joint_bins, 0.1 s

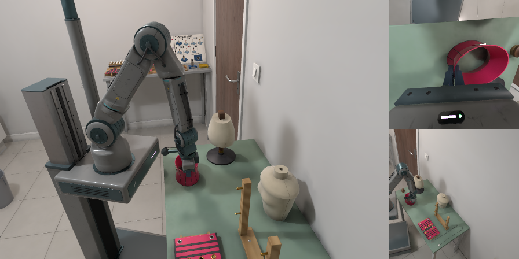R joints -5 30 3 143 49 15 -61, 342 90 867, -8 21 -98, -34 91 22, 3. Torso joints 568. Base. Camera 594 -722 1569, -22 84 -50, 97 23 -5

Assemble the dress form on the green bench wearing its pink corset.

122 121 121 129 122 134 135 0 128 128 128 128
